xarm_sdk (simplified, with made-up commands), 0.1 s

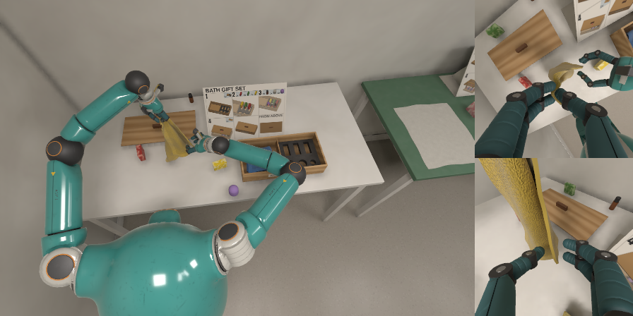R 540 -89 172, 53 59 -61, 74 -67 0, 28, tips 0 -23 145, 12 22 146, -12 21 146. L 550 4 357, 21 0 -98, -56 -82 -12, 0, tips 0 10 145, 12 -5 147, -12 -4 147. Base. Camera -106 -244 1101, 50 -5 -86, -12 -99 -2
right.set_servo_cartesian([539.8, -88.7, 171.7, -180.0, -52.6, 48.0])
right.set_gripper_position(187)
right.move_thumb(0.0, -23.1, 145.4)
right.move_index(11.5, 22.0, 146.4)
right.move_middle(-11.5, 21.5, 146.4)
left.set_servo_cartesian([550.0, 4.1, 356.8, -173.0, -9.8, -35.2])
left.set_gripper_position(0)
left.move_thumb(0.0, 9.7, 145.3)
left.move_index(11.5, -4.9, 146.5)
left.move_middle(-11.5, -4.3, 146.9)
base.move(0.0, 0.0, 0.0)

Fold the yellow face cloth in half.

right.set_servo_cartesian([544.8, -83.7, 171.7, -180.0, -52.7, 47.9])
right.set_gripper_position(186)
right.move_thumb(0.0, -22.9, 145.1)
right.move_index(11.5, 21.6, 146.8)
right.move_middle(-11.5, 21.8, 146.5)
left.move_thumb(0.0, -15.6, 131.2)
left.move_index(11.5, 14.8, 135.7)
left.move_middle(-11.5, 16.9, 135.5)
